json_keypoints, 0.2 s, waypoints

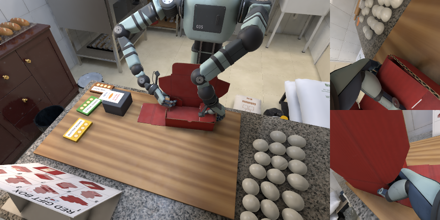R 398 -87 808, -33 88 -33, 94 29 -16, 2, tips 12 32 103, 17 46 103, 1 48 104, -10 47 102. L 449 125 794, -16 -22 -96, 17 -96 20, 78, tips 13 25 95, 17 -65 105, 4 -65 105, -11 -65 102. Base. Camera 1075 95 1514, -63 -22 -75, -31 95 -2
{"right": {"points": [437.9, -192.8, 847.0, 387.4, -89.9, 809.6, 408.6, -83.3, 806.0], "thumb": [12.3, 32.1, 103.4], "index": [16.6, 45.8, 103.4], "middle": [1.0, 48.4, 103.9], "ring": [-10.5, 47.2, 101.7]}, "left": {"points": [468.4, 151.8, 909.7, 457.3, 77.8, 803.9, 440.3, 171.9, 784.8], "thumb": [12.9, 25.3, 94.9], "index": [17.4, -64.9, 105.4], "middle": [3.5, -64.8, 105.2], "ring": [-10.8, -65.4, 102.3]}, "base": [0.0, 0.0, 0.000]}

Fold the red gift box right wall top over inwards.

{"right": {"points": [436.2, -193.2, 841.7, 386.2, -90.4, 804.0, 405.0, -84.5, 800.5], "thumb": [18.3, 70.1, 77.4], "index": [16.8, 26.9, 93.3], "middle": [4.0, 34.4, 96.1], "ring": [-9.9, 42.0, 99.7]}, "left": {"points": [467.8, 150.0, 907.9, 457.1, 75.8, 803.0, 438.5, 166.3, 783.4], "thumb": [12.9, 22.9, 96.4], "index": [17.4, -61.8, 105.4], "middle": [3.5, -62.6, 105.2], "ring": [-10.8, -61.3, 102.3]}}
